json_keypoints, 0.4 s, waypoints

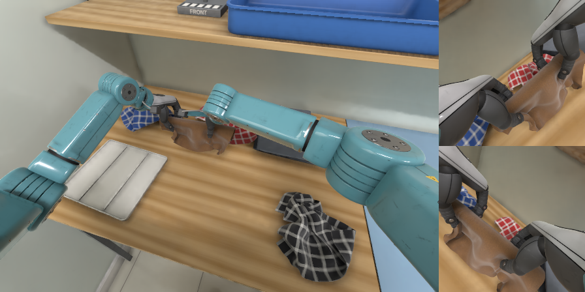R 614 108 876, 2 17 -98, 100 0 2, 24, tips 15 27 125, 21 65 126, 4 65 125. L 622 233 876, -2 -17 -98, -97 24 -2, 24, tips 16 -28 125, 21 -67 126, 4 -66 125. Base. Head 9 49. Camera 159 12 1325, 65 10 -75, 15 -99 0
{"right": {"points": [611.3, 86.9, 993.8, 591.8, 107.8, 875.2, 635.5, 107.9, 876.1], "thumb": [15.4, 26.7, 124.8], "index": [20.7, 65.4, 125.8], "middle": [4.2, 65.4, 125.1]}, "left": {"points": [624.0, 254.1, 994.4, 600.5, 238.5, 875.8, 642.7, 228.0, 876.8], "thumb": [15.9, -27.5, 124.6], "index": [20.8, -66.5, 125.9], "middle": [3.8, -65.6, 124.8]}, "base": [0.0, 0.0, 0.000], "head": [0.151, 0.851]}

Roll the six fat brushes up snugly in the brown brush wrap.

{"right": {"points": [642.8, 81.8, 991.4, 624.8, 102.9, 872.9, 665.4, 102.7, 873.7], "thumb": [15.4, 28.7, 124.5], "index": [20.6, 63.7, 125.4], "middle": [4.2, 64.7, 124.7]}, "left": {"points": [657.2, 248.7, 992.5, 635.0, 232.8, 873.9, 674.5, 222.7, 874.8], "thumb": [15.7, -29.1, 124.3], "index": [20.8, -64.9, 125.6], "middle": [3.9, -64.8, 124.2]}}
